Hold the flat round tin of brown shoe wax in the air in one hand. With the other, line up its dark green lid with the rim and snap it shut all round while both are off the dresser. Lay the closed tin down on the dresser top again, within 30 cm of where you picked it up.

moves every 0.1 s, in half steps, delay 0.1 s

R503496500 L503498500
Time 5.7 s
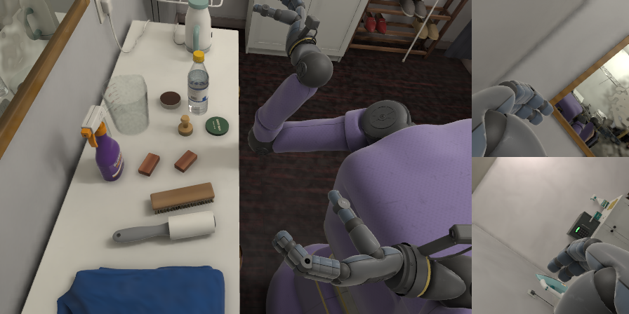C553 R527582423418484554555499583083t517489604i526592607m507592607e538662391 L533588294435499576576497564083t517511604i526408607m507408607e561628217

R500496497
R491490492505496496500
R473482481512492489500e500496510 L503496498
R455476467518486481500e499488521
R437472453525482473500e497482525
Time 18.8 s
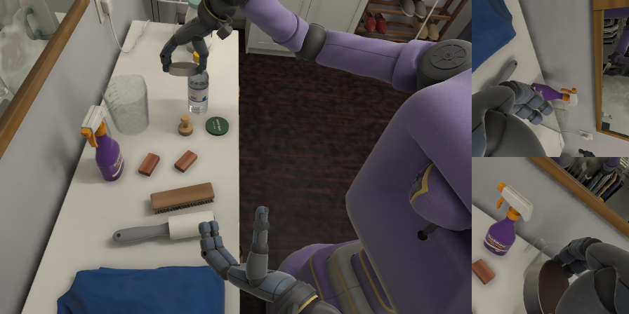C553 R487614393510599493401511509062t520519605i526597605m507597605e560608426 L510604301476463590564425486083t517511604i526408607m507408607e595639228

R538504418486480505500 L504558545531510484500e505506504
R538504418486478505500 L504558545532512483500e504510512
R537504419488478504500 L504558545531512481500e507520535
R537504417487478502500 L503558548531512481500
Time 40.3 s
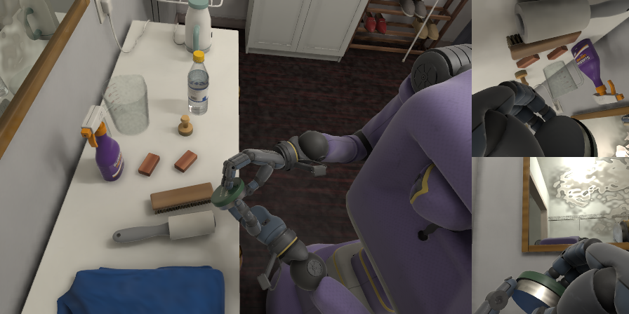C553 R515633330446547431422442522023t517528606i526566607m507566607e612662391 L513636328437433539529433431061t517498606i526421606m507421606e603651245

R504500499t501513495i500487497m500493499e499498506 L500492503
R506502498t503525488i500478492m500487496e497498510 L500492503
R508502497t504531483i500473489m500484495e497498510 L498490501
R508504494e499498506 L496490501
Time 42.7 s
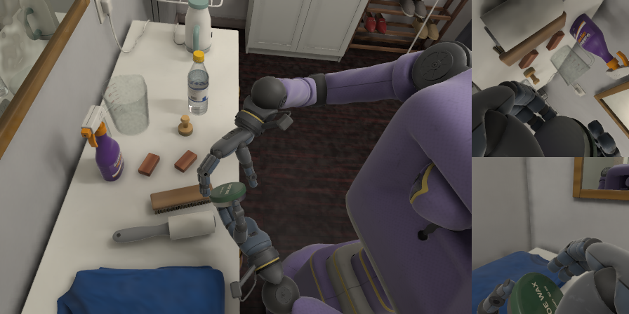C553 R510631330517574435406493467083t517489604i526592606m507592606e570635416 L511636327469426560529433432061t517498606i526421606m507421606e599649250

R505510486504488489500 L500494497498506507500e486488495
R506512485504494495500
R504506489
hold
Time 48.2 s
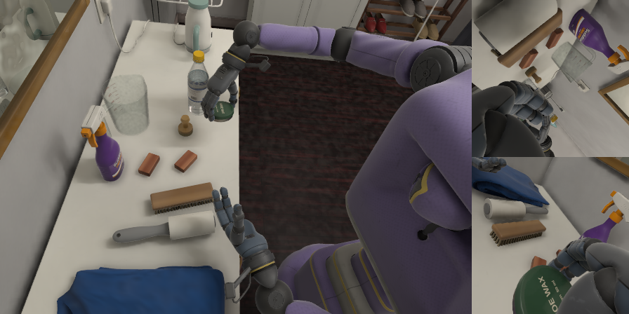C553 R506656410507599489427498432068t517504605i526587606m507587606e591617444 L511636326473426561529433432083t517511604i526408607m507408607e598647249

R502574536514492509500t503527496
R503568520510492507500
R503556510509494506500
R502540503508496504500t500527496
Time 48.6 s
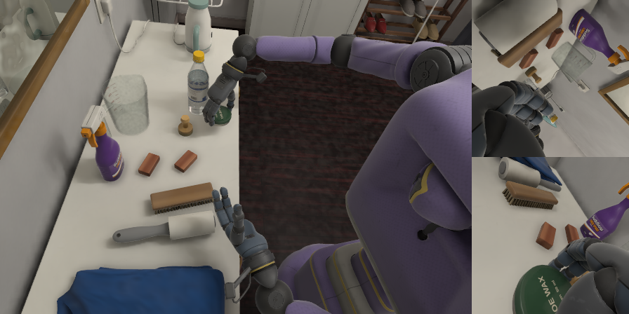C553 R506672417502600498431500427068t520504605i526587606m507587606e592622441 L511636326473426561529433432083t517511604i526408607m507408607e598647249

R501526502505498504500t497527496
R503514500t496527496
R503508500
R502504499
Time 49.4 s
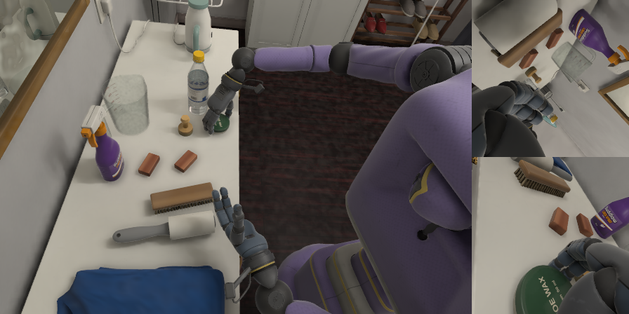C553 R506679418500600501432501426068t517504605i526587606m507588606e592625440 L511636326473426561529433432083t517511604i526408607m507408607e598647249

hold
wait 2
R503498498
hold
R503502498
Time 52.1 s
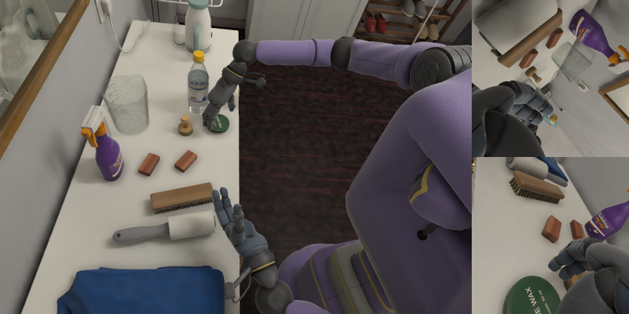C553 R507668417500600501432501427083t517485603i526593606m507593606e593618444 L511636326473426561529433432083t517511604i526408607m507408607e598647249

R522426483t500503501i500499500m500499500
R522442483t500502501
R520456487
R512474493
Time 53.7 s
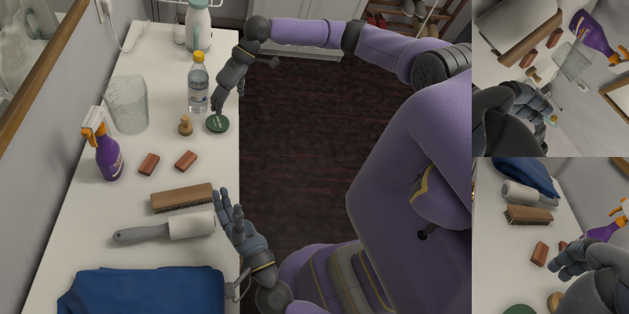C553 R511652414500600501432501427083t517488604i526592606m507592606e596612447 L511636326473426561529433432083t517511604i526408607m507408607e598647249

done
